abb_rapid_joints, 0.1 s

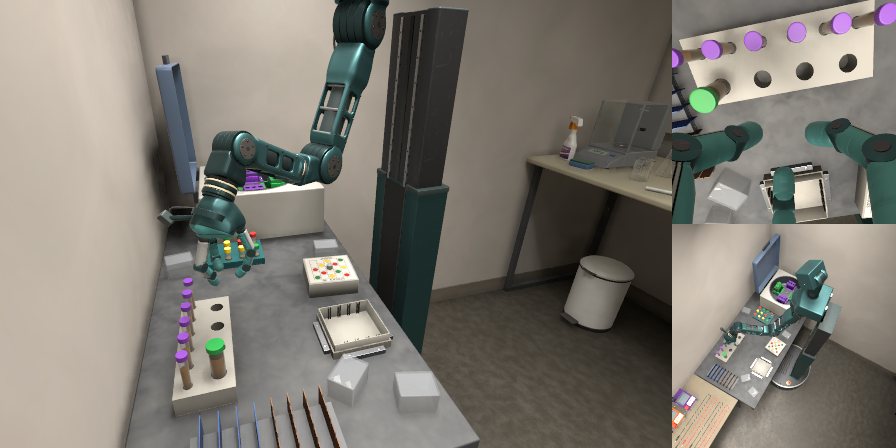R joints -29 19 96 9 -77 167, 476 241 212, -1 -1 -100, -72 -69 1, 40, tips 0 -28 152, 24 14 152, -24 14 152. Torso joints 820. Base. Camera 526 893 610, -37 -83 -42, -92 40 3
MoveAbsJ [-29.4,19.2,96.2,9.1,-77.1,166.5], vmax, fine, tool0;
g_MoveTo 39.9;
Set_thumb [0.0,-28.4,152.2];
Set_index [24.5,14.1,152.1];
Set_middle [-24.3,14.0,152.5];
Set_torso [819.7];
Set_base [0.0,0.0,0.0];

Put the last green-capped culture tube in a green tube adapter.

MoveAbsJ [-32.9,27.2,80.0,12.1,-69.0,161.6], vmax, fine, tool0;
g_MoveTo 40.0;
Set_thumb [0.0,-28.5,152.2];
Set_index [24.3,13.9,152.1];
Set_middle [-23.6,13.7,152.4];
